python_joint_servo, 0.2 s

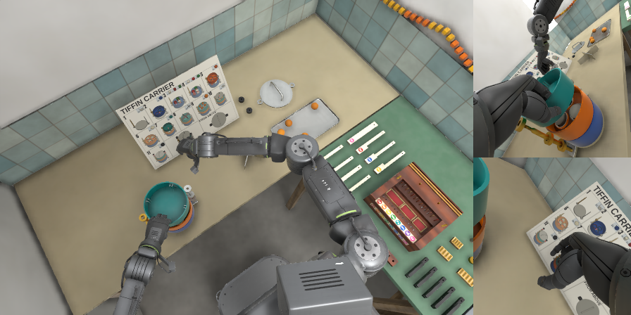R joints 78 18 -95 67 62 -45 36, 654 -27 932, 0 0 -100, 91 42 0, 30, tips 13 10 105, 13 69 106, 5 37 63, -8 34 55, -17 33 50. L joints 26 63 -45 124 52 -35 8, 469 160 962, 26 -21 -94, -66 67 -33, 0, tips 14 -32 104, 17 -44 105, 4 -42 104, -10 -50 103, -23 -47 91. Torso joints 781. Base. Camera 185 76 2026, 31 -21 -93, -57 -82 0
right.servo_j([1.361, 0.320, -1.654, 1.171, 1.076, -0.790, 0.627])
right.gripper.move(0.030)
right.move_thumb(0.013, 0.010, 0.105)
right.move_index(0.013, 0.069, 0.106)
right.move_middle(0.005, 0.037, 0.063)
right.move_ring(-0.008, 0.034, 0.055)
right.move_little(-0.017, 0.033, 0.050)
left.servo_j([0.448, 1.102, -0.778, 2.163, 0.909, -0.609, 0.147])
left.gripper.move(0.000)
left.move_thumb(0.014, -0.032, 0.104)
left.move_index(0.017, -0.044, 0.105)
left.move_middle(0.004, -0.042, 0.104)
left.move_ring(-0.010, -0.050, 0.103)
left.move_little(-0.023, -0.047, 0.091)
torso.move(0.781)
base.move(0.000, 0.000, 0.000)

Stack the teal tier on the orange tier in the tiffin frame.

right.servo_j([1.361, 0.321, -1.654, 1.172, 1.075, -0.790, 0.628])
right.move_index(0.013, 0.069, 0.105)
right.move_middle(0.005, 0.037, 0.062)
left.servo_j([0.431, 1.092, -0.782, 2.152, 0.885, -0.595, 0.148])
left.move_thumb(0.014, -0.052, 0.095)
left.move_index(0.016, -0.030, 0.099)
left.move_middle(0.004, -0.039, 0.102)
left.move_ring(-0.010, -0.047, 0.101)
left.move_little(-0.023, -0.046, 0.091)
